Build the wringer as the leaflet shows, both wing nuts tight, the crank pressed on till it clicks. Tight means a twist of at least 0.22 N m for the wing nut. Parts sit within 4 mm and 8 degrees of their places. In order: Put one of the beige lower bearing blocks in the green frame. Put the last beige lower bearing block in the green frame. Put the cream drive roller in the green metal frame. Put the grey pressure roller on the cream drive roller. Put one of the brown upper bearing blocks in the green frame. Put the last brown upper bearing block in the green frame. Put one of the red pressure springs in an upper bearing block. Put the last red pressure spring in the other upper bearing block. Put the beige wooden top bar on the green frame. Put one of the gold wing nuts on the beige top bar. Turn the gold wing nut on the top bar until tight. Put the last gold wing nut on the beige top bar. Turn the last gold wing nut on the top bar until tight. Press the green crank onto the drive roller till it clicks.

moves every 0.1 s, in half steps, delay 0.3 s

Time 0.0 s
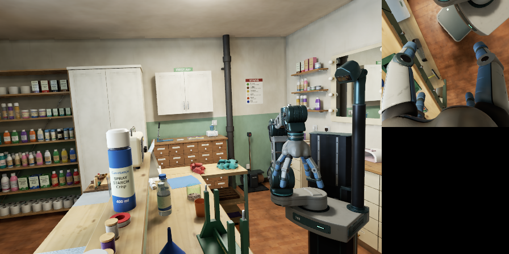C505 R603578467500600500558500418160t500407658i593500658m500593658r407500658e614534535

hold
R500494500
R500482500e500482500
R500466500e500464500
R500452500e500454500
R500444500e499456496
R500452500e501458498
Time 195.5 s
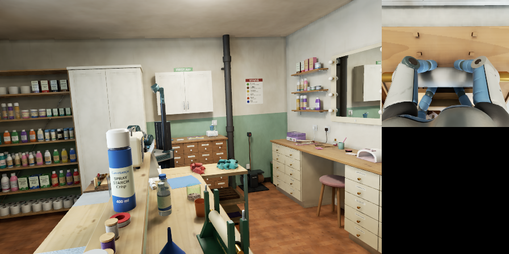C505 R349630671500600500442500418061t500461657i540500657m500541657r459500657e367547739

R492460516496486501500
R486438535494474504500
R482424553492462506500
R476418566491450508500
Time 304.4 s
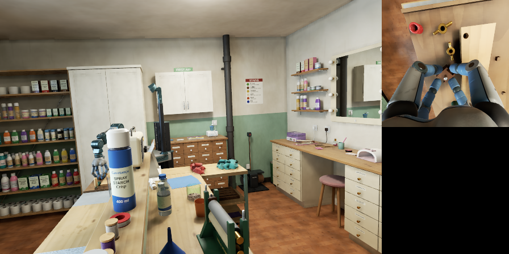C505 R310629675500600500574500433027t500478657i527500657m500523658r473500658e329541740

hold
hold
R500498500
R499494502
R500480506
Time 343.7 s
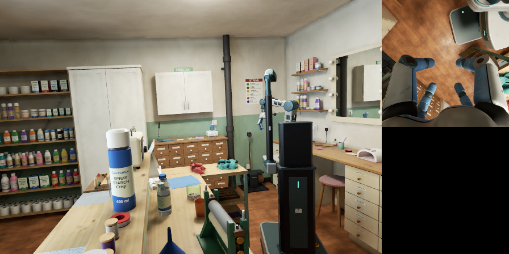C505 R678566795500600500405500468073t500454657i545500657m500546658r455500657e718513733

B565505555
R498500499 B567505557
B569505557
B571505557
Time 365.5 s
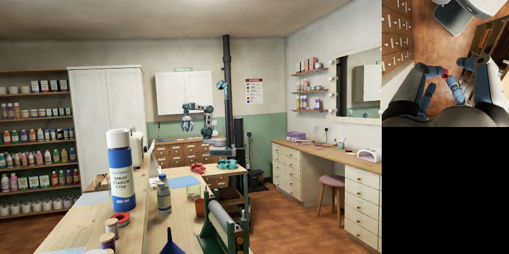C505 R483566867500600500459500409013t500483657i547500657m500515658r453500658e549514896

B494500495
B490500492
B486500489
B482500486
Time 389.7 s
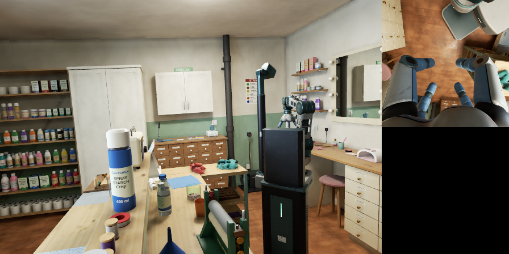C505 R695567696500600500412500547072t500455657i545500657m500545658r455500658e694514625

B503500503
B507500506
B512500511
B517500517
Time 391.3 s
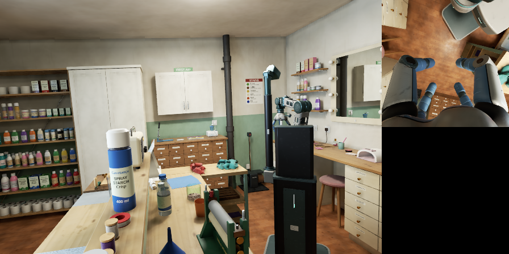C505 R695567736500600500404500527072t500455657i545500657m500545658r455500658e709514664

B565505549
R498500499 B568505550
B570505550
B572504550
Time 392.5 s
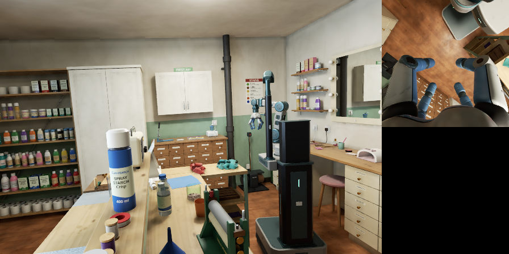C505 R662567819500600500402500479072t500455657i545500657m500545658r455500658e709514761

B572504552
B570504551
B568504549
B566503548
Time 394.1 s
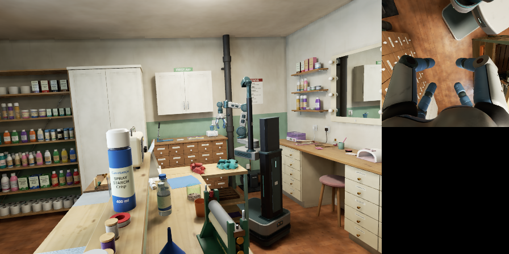C505 R580567885500600500429500429072t500455657i545500657m500545658r455500658e650514862

B520500515
B515500512
B510500508
B505500506
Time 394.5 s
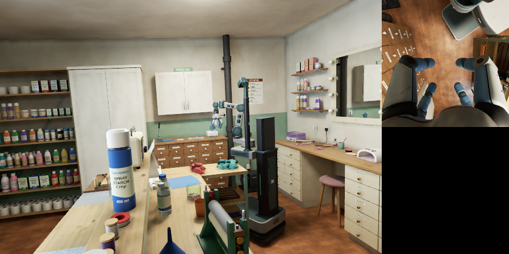C505 R569567889500600500434500425072t500455657i545500657m500545658r455500658e639514872

hold
hold
hold
hold
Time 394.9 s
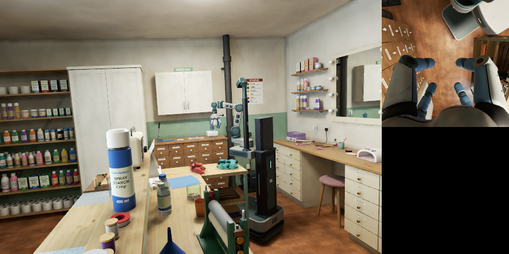C505 R566567891500600500435500424072t500455657i545500657m500545658r455500658e635514875

hold
hold
B501500500
B504500502
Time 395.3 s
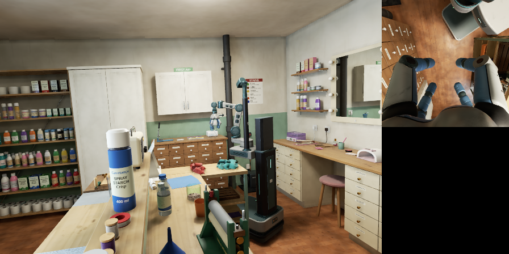C505 R566567890500600500435500424072t500455657i545500657m500545658r455500658e635514875

B508500504
B512500507
B516500510
B520500513
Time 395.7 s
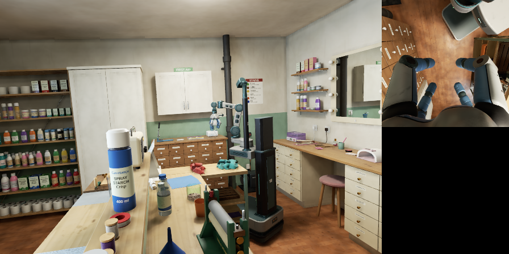C505 R565567891500600500436500423072t500455657i545500657m500545658r455500658e635514876

B524500515
B528500517
B532500519
B536501522
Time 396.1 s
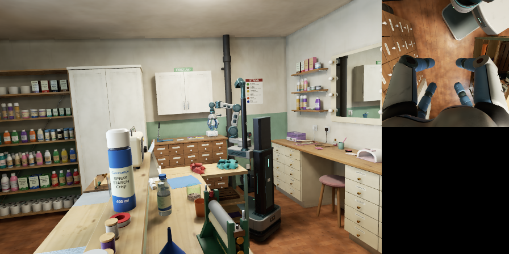C505 R558567893500600500438500421072t500455657i545500657m500545658r455500658e629514880

B540501525
R498500499 B543501527
B546501528
B549501532
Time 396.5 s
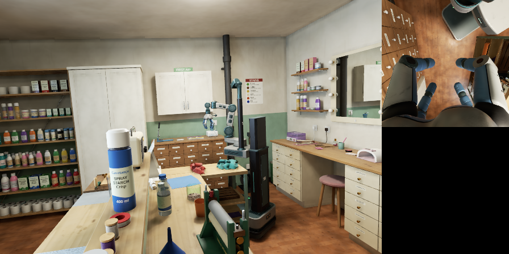C505 R545567898500600500444500417072t500455657i545500657m500545658r455500658e617514889

B553502534
B556502536
B558502536
B561502538
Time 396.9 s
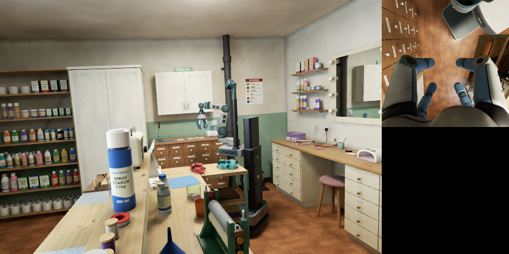C505 R525567903500600500451500413072t500455657i545500657m500545658r455500658e599514900

B563502541
B565503542
B567503543
R501500498 B569503543
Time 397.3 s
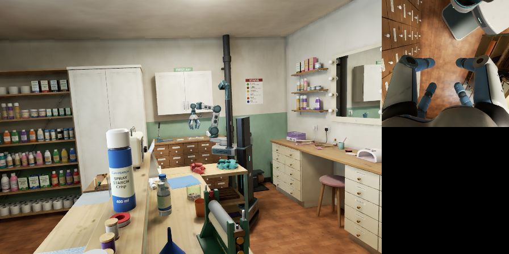C505 R500567907500600500462500408072t500455657i545500657m500545658r455500658e574514912

B571503543
B572503545
B573503546
B574503547
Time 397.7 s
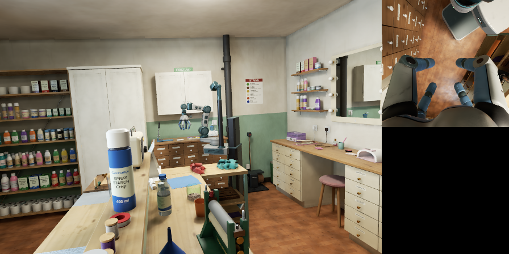C505 R471567907500600500474500403072t500455657i545500657m500545658r455500658e545514922

B575504548
B575504548
B575504547
B576503546
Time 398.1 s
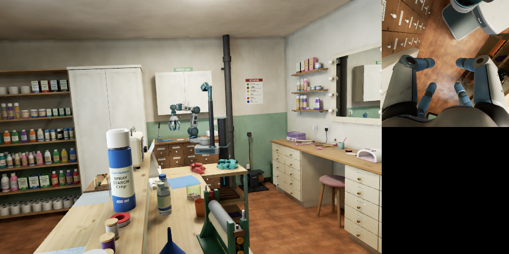C505 R440567904500600500488500401072t500455657i545500657m500545658r455500658e511514929

B575503546
B574504547
B574504548
B573503545
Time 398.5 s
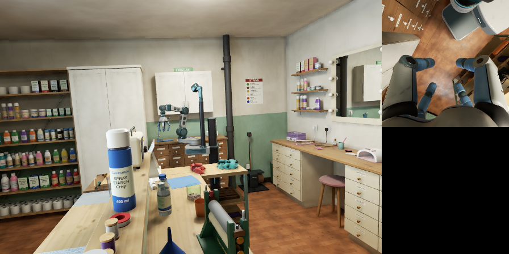C505 R409567896500600500503500400072t500455657i545500657m500545658r455500658e475514931

B572503543
B570503545
B569503544
B567503542
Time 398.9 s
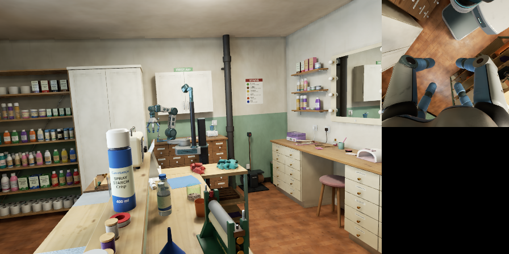C505 R380567883500600500517500402072t500455657i545500657m500545658r455500658e441514928

B565503541
B562503539
B560503537
B558502535
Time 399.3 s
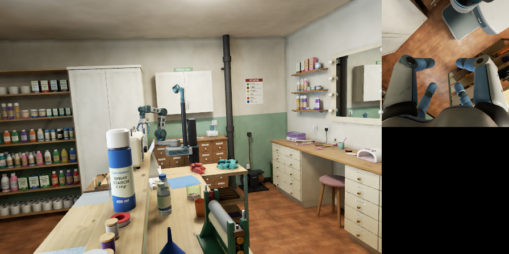C505 R356567868500600500531500405072t500455657i545500657m500545658r455500658e409514920

B555502532
B551502531
B548502530
B546502526
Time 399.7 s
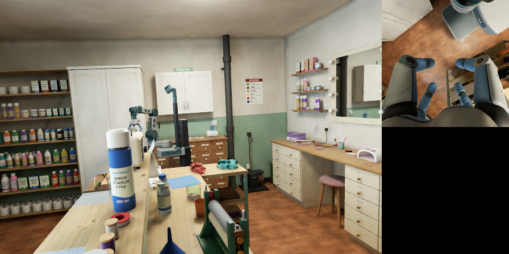C505 R336567852500600500541500409072t500455657i545500657m500545658r455500658e382514910

B542501523
B538501521
B535501520
B532501518
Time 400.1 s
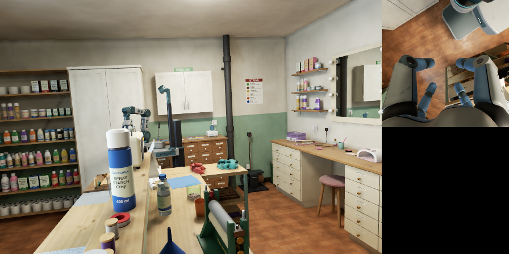C505 R322567837500600500550500413072t500455657i545500657m500545658r455500658e362514899

R497500501 B527501514
B523500511
B519500509
B515500508
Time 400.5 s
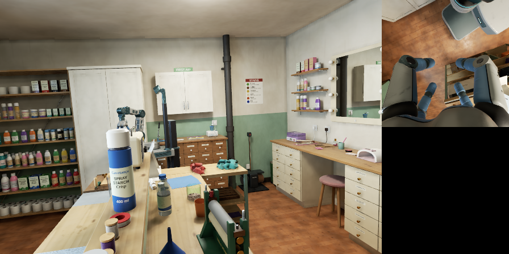C505 R312567826500600500556500417072t500455657i545500657m500545658r455500658e347514890

B511500507
B507500505
hold
hold
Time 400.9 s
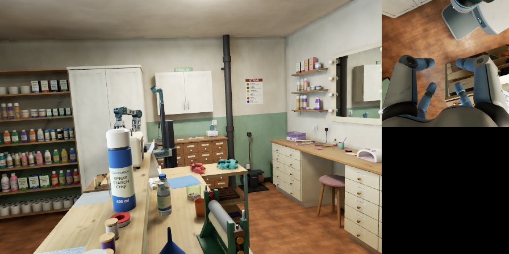C505 R307567821500600500558500418072t500455657i545500657m500545658r455500658e339514885

hold
B501500502
B506500507
B512500516
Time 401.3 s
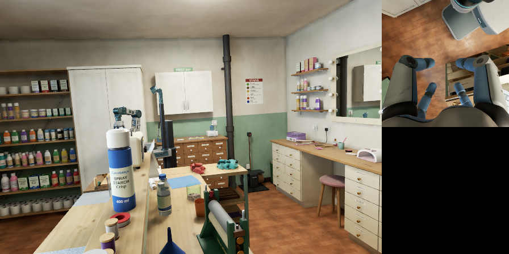C505 R306567820500600500558500419072t500455657i545500657m500545658r455500658e338514884

B518500526
B525501534
R501500498 B531501542
B536501549
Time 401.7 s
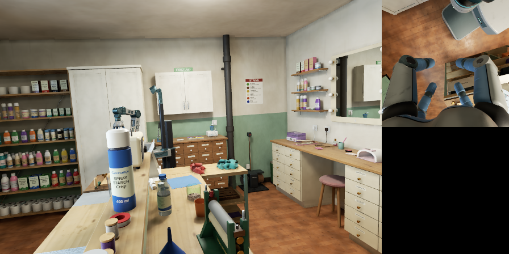C505 R306567816500600500561500421072t500455657i545500657m500545658r455500658e336514882

B541502556
B546503564
B550503569
B553503573
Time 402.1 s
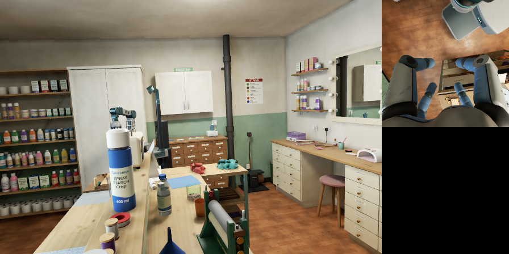C505 R305567799500600500572500430072t500455657i545500657m500545658r455500658e326514869

B554504577
R503500499 B556504580
B557504580
B557504580
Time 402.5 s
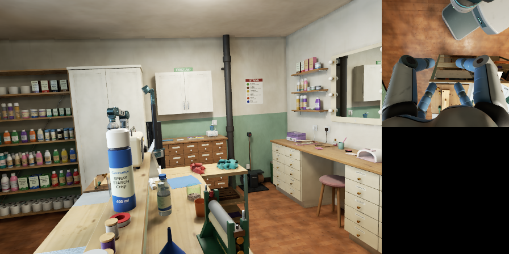C505 R308567772500600500585500447072t500455657i545500657m500545658r455500658e314514846

B555504579
B554504576
B552504573
B548504568
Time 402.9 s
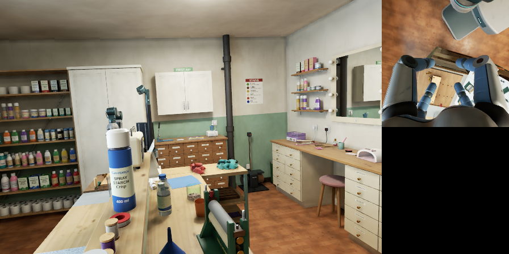C505 R319567744500600500595500470072t500455657i545500657m500545658r455500658e306514817

B544503561
B540503554
R498500499 B535502548
B529502540
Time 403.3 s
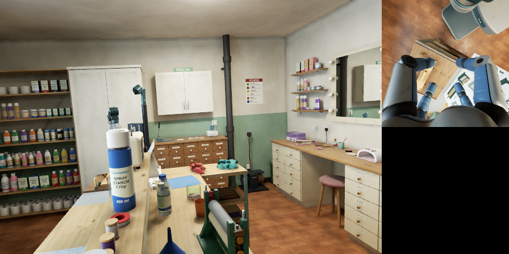C505 R334567721500600500600500491072t500455657i545500657m500545658r455500658e306514790

B523502531
B516501522
R497500501 B510501512
hold
